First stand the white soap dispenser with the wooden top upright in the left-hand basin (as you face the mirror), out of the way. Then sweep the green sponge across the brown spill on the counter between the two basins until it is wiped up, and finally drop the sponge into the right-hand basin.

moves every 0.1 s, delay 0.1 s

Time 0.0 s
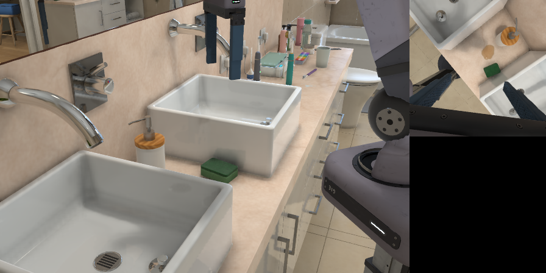C526 R510571481499600500465500594128e563499427

hold
R498503500500502501500
R495507500500504501500
R490514501500508503500
R484522501501512504500
R481527502501516505500
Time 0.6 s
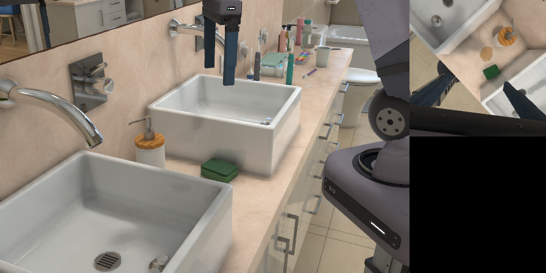C526 R506577481495600500477499597128e562499427

R479528502501517506500
R479528502501517507500
R479528502501517506500
R480528502501517506500
R480528502502517506500
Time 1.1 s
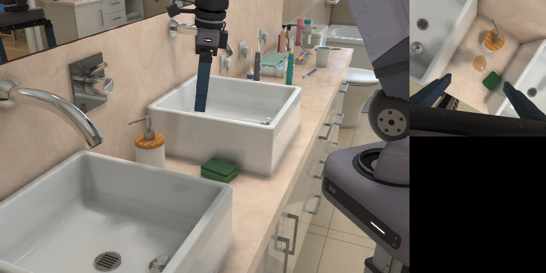C526 R494592482486599505509496600128e558501429

R480528502502517507500
R480527502501516507500
R480528503501516506500
R479528503501517506500
R480528502501517506500
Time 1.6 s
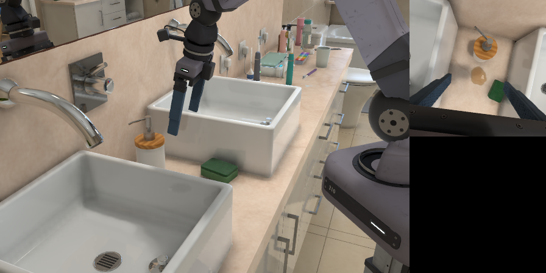C526 R483607484478597513541497591128e552505432

R481527502501516506500
R484522502501513505500
R488515502501509504500
R494508501501505503500
hold
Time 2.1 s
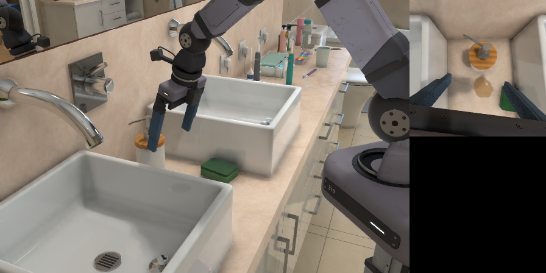C526 R476618485474595519559500581128e546509434

R500500500
hold
hold
R497500503
R491501508500500500494
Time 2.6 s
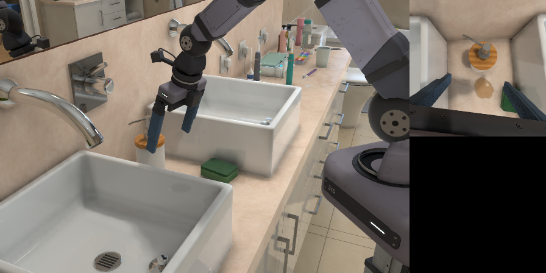C526 R475618485473594520559500581128e546509434

R483503515
R474505522
R474505522
R480503517500501500500
R489501509
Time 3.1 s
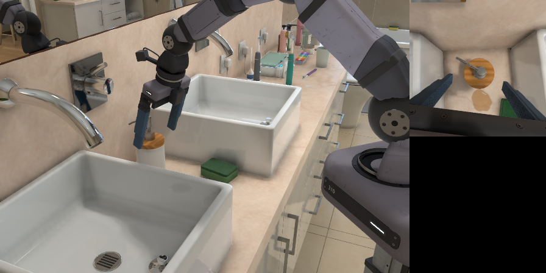C526 R464620495474595519560500580122e538518440

R496500503500500500497
R499500500500500500497
R500500500
hold
hold
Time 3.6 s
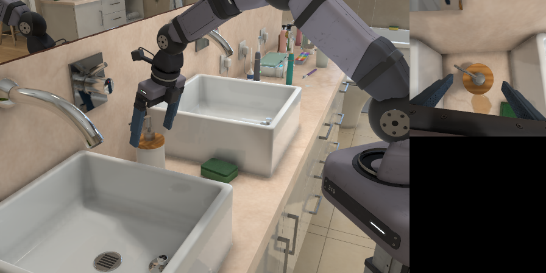C526 R463620495474595519560500580119e537520441

R498508502500500500496
R496517503500500500493
R493526505
R492529506
R493527505
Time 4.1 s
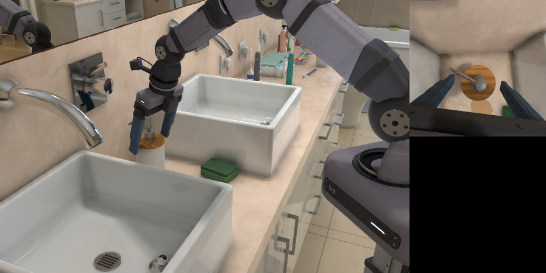C526 R461628497474595519560500580112e534524443

R495519504
R497510502
hold
hold
R500500500500500500460
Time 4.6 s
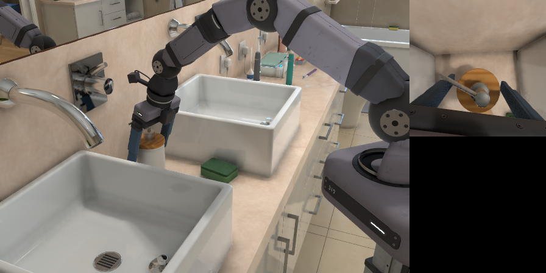C526 R459635498474595519560500580112e531530445

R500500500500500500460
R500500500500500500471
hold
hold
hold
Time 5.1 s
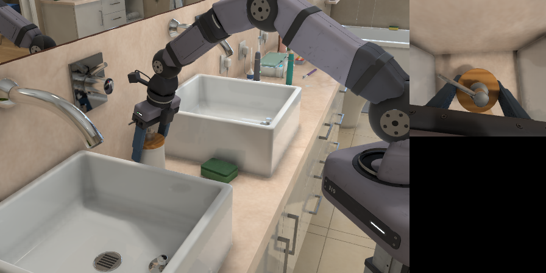C526 R459635499474595519560500580081e531530445

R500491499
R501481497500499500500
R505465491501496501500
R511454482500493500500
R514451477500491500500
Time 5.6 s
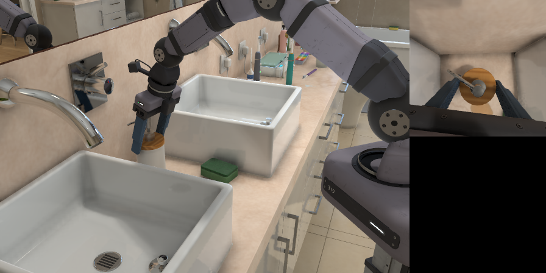C526 R461622495472594518556500583084e536521441

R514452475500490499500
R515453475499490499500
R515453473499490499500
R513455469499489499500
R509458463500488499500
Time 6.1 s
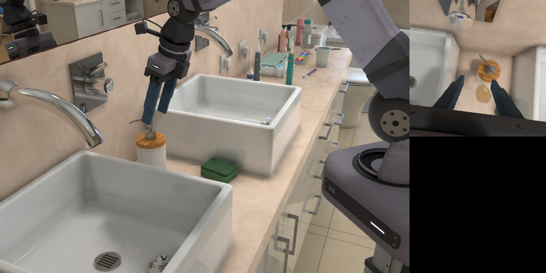C526 R469596480470594513539500592066e550505430

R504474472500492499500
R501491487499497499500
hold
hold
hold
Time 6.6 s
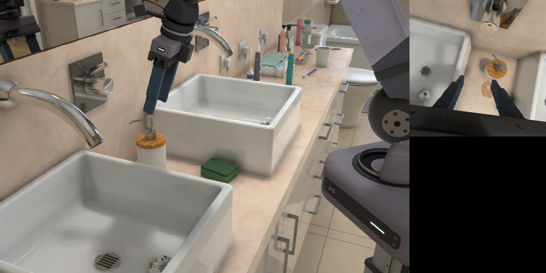C526 R470589473470595510532500595066e553502426

R500500500
hold
R500501501500500500540
R499505504500500500540
R498512509500500500534
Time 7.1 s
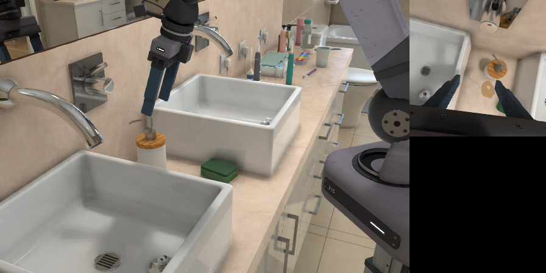C526 R470590473470595510532500595101e553502426

R495524518500501500500
R494533525
R493538529500501500500
R493539530500502501500
R493539529
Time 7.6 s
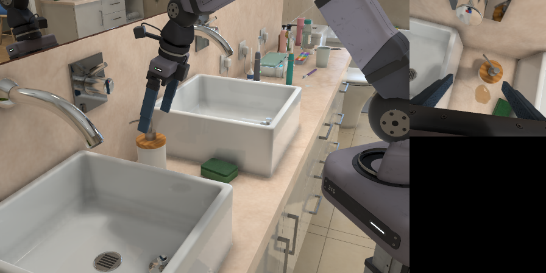C526 R467605485470595510533500594120e546508434

R493536528501501501500
R495527521501501500500
R497517513
R499507506
hold
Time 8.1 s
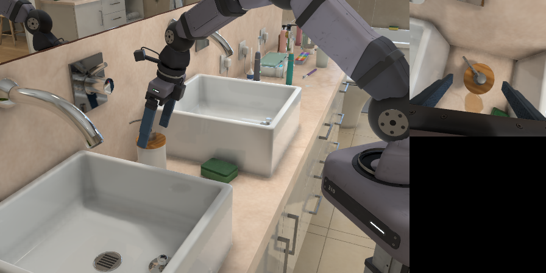C526 R464620496470595511535500594120e538520444

hold
hold
R497508501500501500495
R494517503500500500492
R492525504500500500500
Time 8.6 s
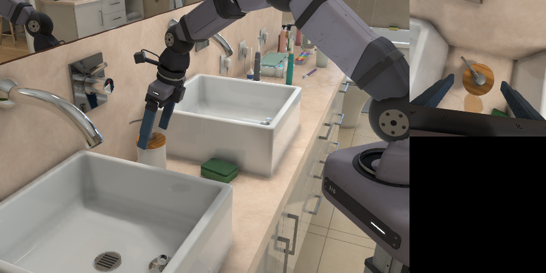C526 R463623497470595511535500594112e537522445

R491528504
R492526503
R494519502
R497510501
hold
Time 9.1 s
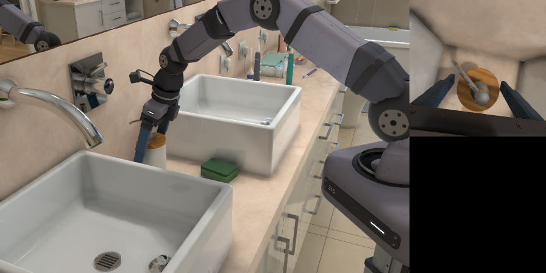C526 R460635498470595511535500593112e532530448

hold
R500500500500500500460
R500500500500500500460
R500500500500500500460
R500500500500500500485
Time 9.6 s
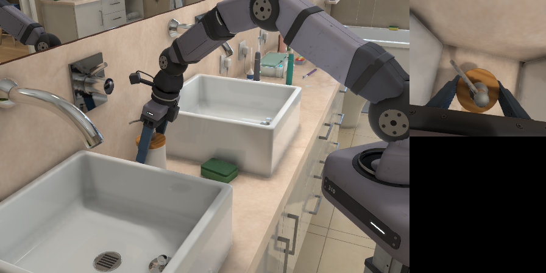C526 R460635498470595511535500593081e532530448

hold
hold
hold
hold
R500492499
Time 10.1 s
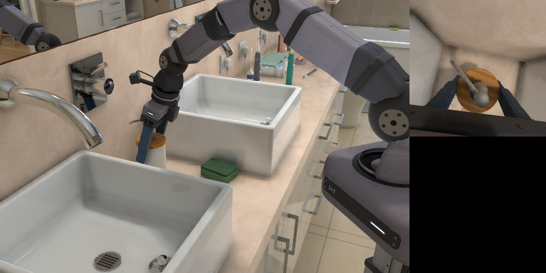C526 R460635498470595511535500593081e532530448

R501482498
R504467492
R510456483
R514451478
R515452475500501500500
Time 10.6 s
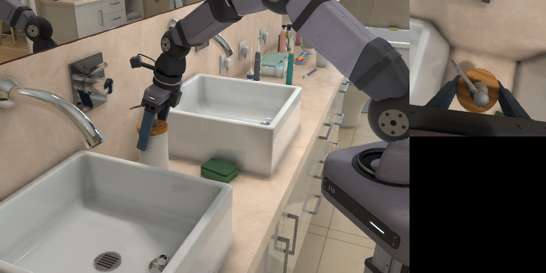C526 R463618492470595512536500593081e539518441

R515453474
R514453474
R512456469
R510460464
R504466458500501500500
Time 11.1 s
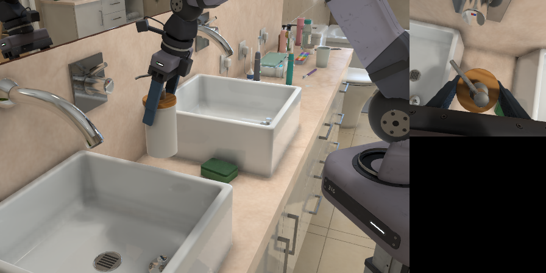C526 R470595476470595512536500593081e552503427

R499473454
R494483450
R490490448
R487494448
R485498448499501500500
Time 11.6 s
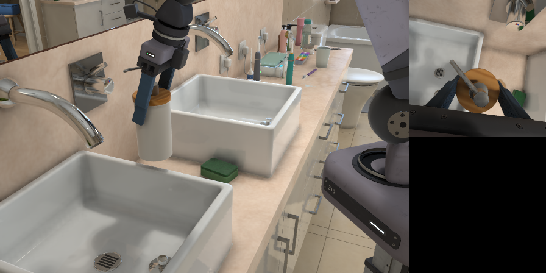C526 R467587449470595513537499593081e557498416

R486504449
R487512453
R491528465
R495542479
R498550491
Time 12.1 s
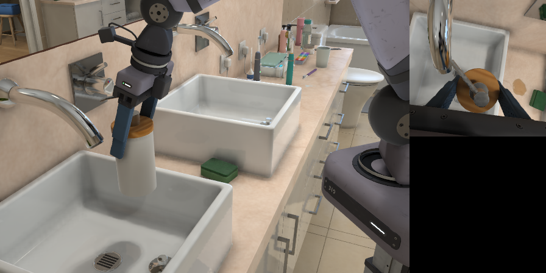C526 R461599428470595513539500592081e551500411

R500551498
R502548500
R502542500
R501530500
R501520500
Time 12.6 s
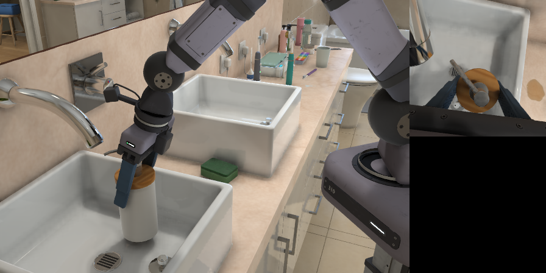C526 R461623428470595512539500592081e540507412

R501513500
R501510500
R500505500
hold
hold
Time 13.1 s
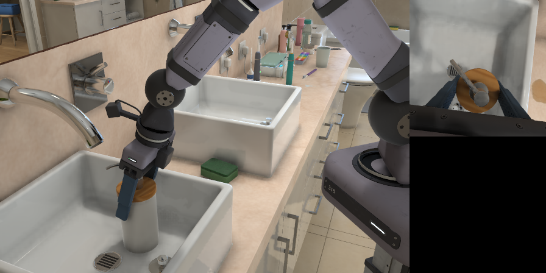C526 R461627428470595513539500592081e537509412

R500499500
hold
hold
hold
R500500500500500500523
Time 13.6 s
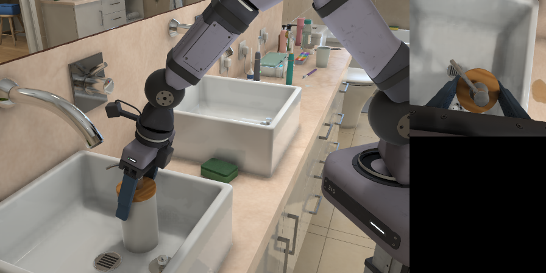C526 R461627428470595512539500592081e537509412

hold
hold
hold
hold
hold
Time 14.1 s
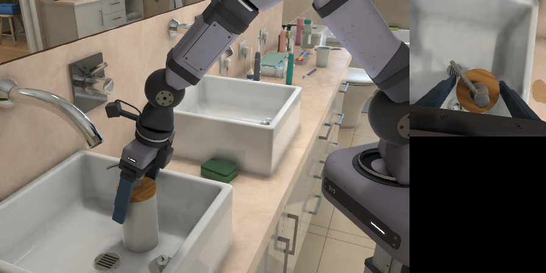C526 R461627428470595512539500592104e537509412

R503493499
R506484498500499500500
R513470495500496499500
R519461494501493497500
R524460499502489495500
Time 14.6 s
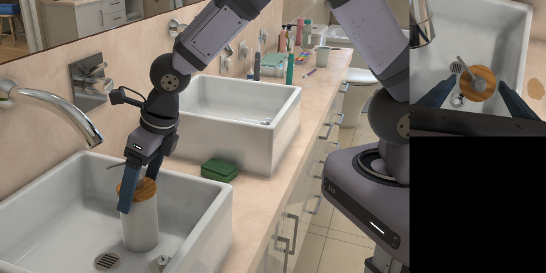C526 R465618426471595512535499594104e543505411

R527466508502486494504
R526478525501485493500
R525490541501484492500
R524498549501485493500
R523500551502485494500
